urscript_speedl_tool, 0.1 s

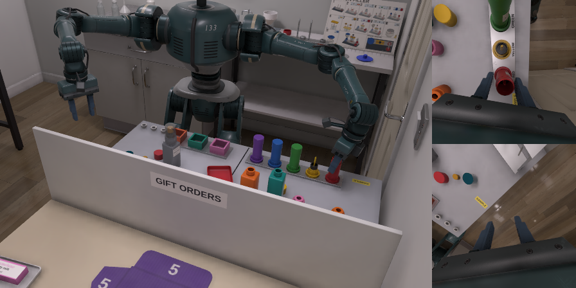R -414 624 1092, 0 100 0, -79 0 -61, 45. L 401 730 984, -17 98 13, 62 0 79, 45. Base. Camera 795, 1 56 83, 100 -3 0

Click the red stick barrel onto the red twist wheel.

speedl(in_tool([0.000, 0.000, 0.000, 0.00, 0.00, 0.00]), a=5) # right
rq_move(151) # right
speedl(in_tool([0.005, 0.001, -0.034, 0.00, 0.00, 0.00]), a=5) # left
rq_move(150) # left
set_base([0.000, 0.000, 0.00])
